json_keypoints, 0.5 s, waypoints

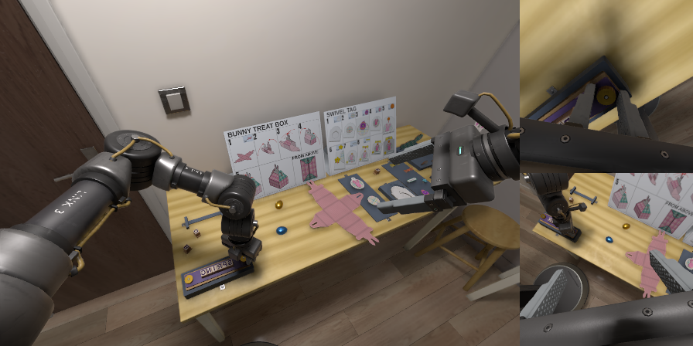R 407 -215 445, 36 50 -79, 90 -42 15, 110. L 413 79 60, 0 -1 -100, -41 -91 1, 31. Base. Camera 131 6 722, 71 5 -70, 7 -100 0
{"right": {"points": [364.1, -275.0, 539.7, 349.1, -187.7, 435.9, 465.8, -241.8, 454.8]}, "left": {"points": [412.9, 79.5, 180.2, 402.1, 55.9, 60.3, 423.0, 101.9, 60.0]}, "base": [0.0, 0.0, 0.000]}

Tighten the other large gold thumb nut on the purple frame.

{"right": {"points": [364.3, -274.8, 539.4, 349.2, -187.5, 435.6, 465.9, -241.7, 454.6]}, "left": {"points": [412.6, 79.7, 180.0, 429.8, 60.4, 60.1, 395.8, 97.8, 59.8]}, "base": [0.2, 0.0, 0.000]}
